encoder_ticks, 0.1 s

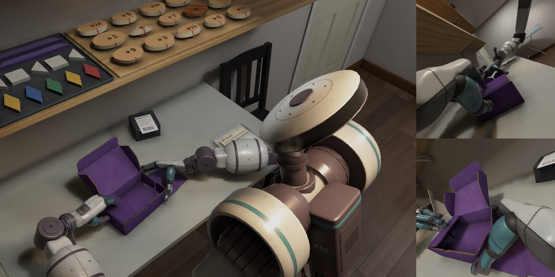R joints 46 42 -54 106 58 -20 58, 627 24 833, -9 88 -47, 100 9 -1, 119, tips 22 -23 146, 30 141 145, 6 138 151. L joints 35 34 -6 92 107 -82 -76, 622 221 872, 7 -61 -79, -6 79 -61, 22, tips 22 -28 152, 22 -87 154, 9 -55 85. Torso joints 491. Base. Camera -151 662 2087, 45 -56 -69, -73 -67 7
2570,2528,1436,3259,2709,1818,2704,119,22,-23,146,30,141,145,6,138,151,2443,2430,1984,3095,3267,1112,1178,22,22,-28,152,22,-87,154,9,-55,85,491,0,0,2048

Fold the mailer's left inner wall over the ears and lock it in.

2571,2528,1434,3258,2708,1822,2700,119,19,-16,148,31,137,147,6,130,152,2451,2442,1968,3113,3236,1120,1201,17,22,-31,153,22,-82,154,9,-55,87,491,0,0,2048
